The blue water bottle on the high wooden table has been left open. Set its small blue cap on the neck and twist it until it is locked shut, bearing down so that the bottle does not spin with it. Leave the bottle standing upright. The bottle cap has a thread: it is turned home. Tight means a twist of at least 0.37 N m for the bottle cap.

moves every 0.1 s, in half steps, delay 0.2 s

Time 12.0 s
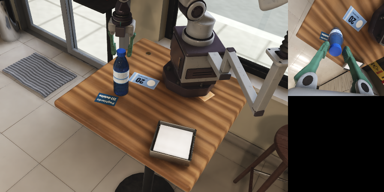C544 R492651463500600500599500487040

hold
hold
R500500500
hold
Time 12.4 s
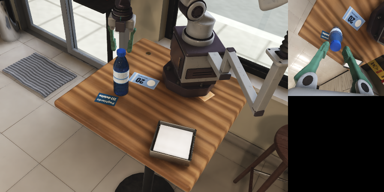C544 R492647462500600500599500487040

R500500500500500500482
hold
hold
hold
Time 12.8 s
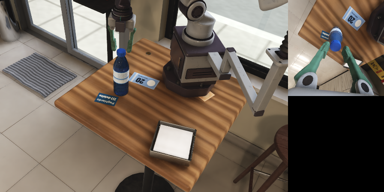C544 R492647462500600500599500487031

R500504500
R498510499
R500514500
R502516501
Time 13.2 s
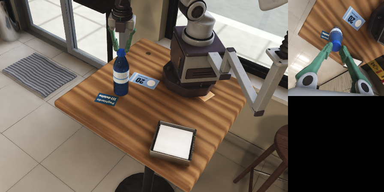C544 R492647462500600500599500487022

R502518501500506500500
R502520501500518500500
R502522501498530499500
R502522501499538497500
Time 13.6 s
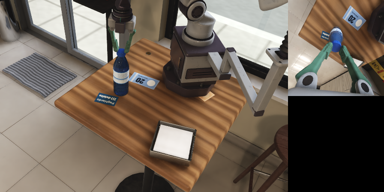C544 R492648462499600500599501484022

R502524501501542498500
R503524502501542498500
R505524503499540497500
R500500500500488500500
